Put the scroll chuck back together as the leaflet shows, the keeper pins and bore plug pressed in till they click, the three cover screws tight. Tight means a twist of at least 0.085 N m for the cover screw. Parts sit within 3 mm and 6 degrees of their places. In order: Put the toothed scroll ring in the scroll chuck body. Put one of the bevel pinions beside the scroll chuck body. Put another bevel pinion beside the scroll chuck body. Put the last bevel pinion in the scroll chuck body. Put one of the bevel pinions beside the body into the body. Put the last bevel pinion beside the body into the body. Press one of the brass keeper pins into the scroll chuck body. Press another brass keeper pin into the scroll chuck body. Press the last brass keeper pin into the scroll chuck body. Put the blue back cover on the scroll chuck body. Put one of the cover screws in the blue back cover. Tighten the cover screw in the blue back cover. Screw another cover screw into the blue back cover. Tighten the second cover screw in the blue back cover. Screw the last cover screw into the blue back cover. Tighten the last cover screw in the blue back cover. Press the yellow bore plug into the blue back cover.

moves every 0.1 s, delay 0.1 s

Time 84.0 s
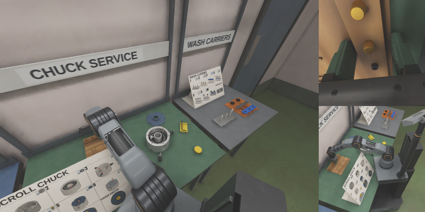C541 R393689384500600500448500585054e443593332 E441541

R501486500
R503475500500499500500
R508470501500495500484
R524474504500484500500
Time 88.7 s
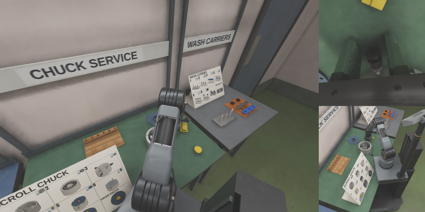C541 R525690392500600500543500410038e512574341 E441541

hold
hold
hold
hold
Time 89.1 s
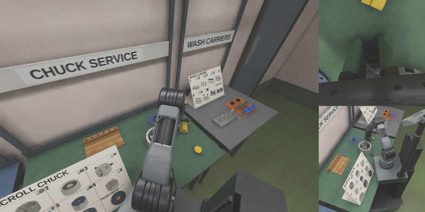C541 R525690392500600500543500410021e512574341 E441541

hold
R502495501
R503489502
R504485502
R504485502
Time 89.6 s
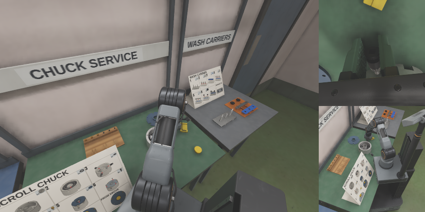C541 R525687393500600500543500410021e512573341 E441541

R503490501
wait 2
R500500500
hold
R500496503500498500500
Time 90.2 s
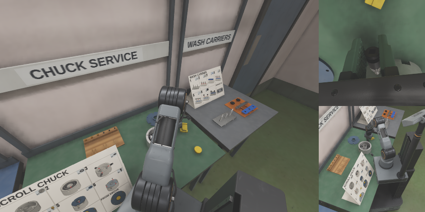C541 R526684393500600500543500410021e512571339 E441541

R500491507500495500500
R499482513500490500500
R498475518500486500500
R493468521500480500500
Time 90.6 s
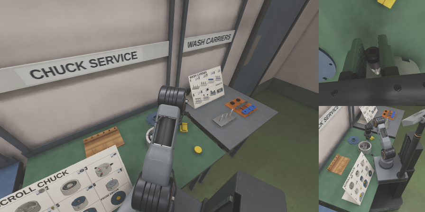C541 R526679397500600500552500415021e511570339 E441541

R487466521500475500500
R479474512500474501500
R475485503500477501500
R479494497500484500500
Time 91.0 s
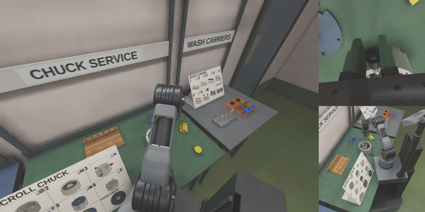C541 R521668404500600500576500435021e507567337 E441541

R486497496500491500500
R494500497500496500500
hold
hold
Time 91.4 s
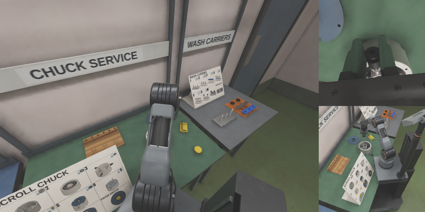C541 R515666402500600500585500448021e504565336 E441541

R500505501
R500512502499499500500
R500521503
R499527504500499500500
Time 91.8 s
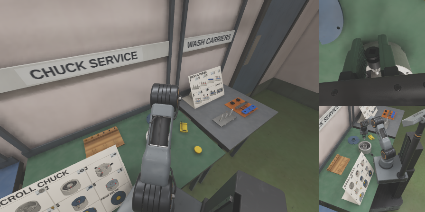C541 R515670403500600500586500449021e504566337 E441541

R498525501
R497518497
R495509491
R492503486
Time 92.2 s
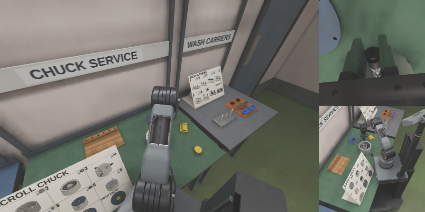C541 R514678403500600500586500449021e505571341 E441541

R491499485
R491499485
R492500486
R493500489500499500510
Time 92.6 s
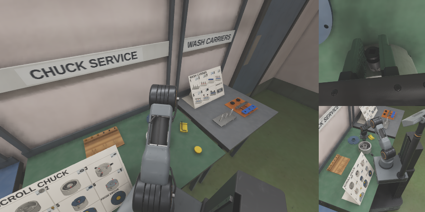C541 R510679397500600500586500449021e503568339 E441541

R495501493500500501509
hold
R500501501500500500500
hold
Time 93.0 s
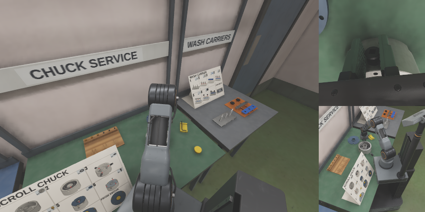C541 R509679394500600500586500449026e502566338 E441541

R500499500
R500499500
R503500504
R505500509
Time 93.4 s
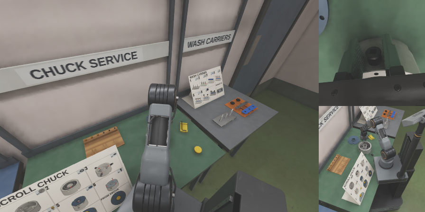C541 R509679394500600500586500449030e502566338 E441541

R507500511
R506500510
R504500506
hold
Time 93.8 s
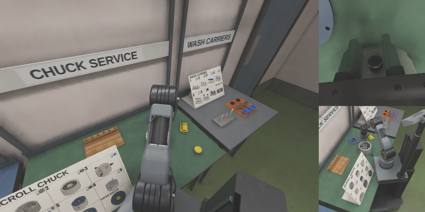C541 R511679399500600500586500449030e503569339 E441541

R500500500
R500500500500500500483
hold
hold
hold
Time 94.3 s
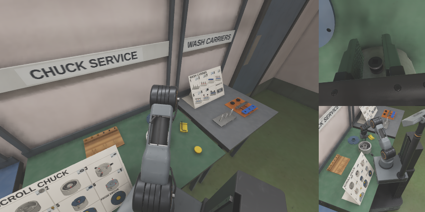C541 R512679399500600500586500449029e504569340 E441541

hold
hold
hold
R498500497
R496500495
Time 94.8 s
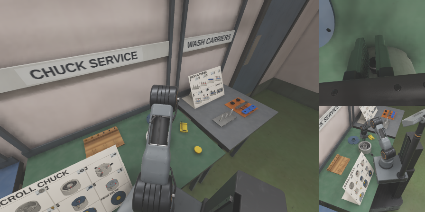C541 R512679399500600500586500449013e504569340 E441541

R495500492
R495500492
R495500492
R495500493
